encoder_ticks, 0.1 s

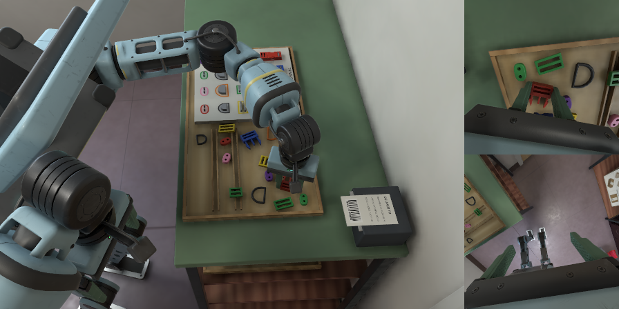R joints 162 39 -83 106 -52 109 -105, 396 -173 311, 0 0 -100, 0 -100 0, 110. L joints 130 30 -99 76 -84 85 -45, 620 196 24, 0 0 -100, -100 1 0, 39. Torso joints 294. Base. Camera 641 -337 907, -17 55 -82, 96 27 -2
3889,2497,1100,3251,1458,3293,851,110,3524,2393,927,2918,1094,3019,1534,39,294,0,0,2048

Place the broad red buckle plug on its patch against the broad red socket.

3889,2497,1100,3251,1458,3293,851,110,3524,2393,926,2918,1094,3019,1534,29,294,0,0,2048
